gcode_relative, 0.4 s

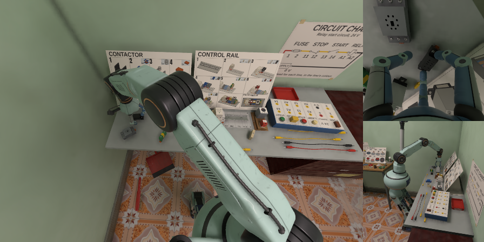R 427 477 35, -1 0 -100, 99 12 -1, 53, tips 0 -35 146, 30 17 147, -30 17 147. Base. Camera 39 213 673, 51 2 -86, 4 -100 0

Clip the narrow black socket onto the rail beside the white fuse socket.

G91 G1 X-0.2 Y0.0 Z-1.9 A0.0 B0.0 C0.0 S41.8
M100 (thumb) 0.0 4.4 0.0
M100 (index) -2.5 -1.4 -0.5
M100 (middle) 4.7 -2.1 -0.3
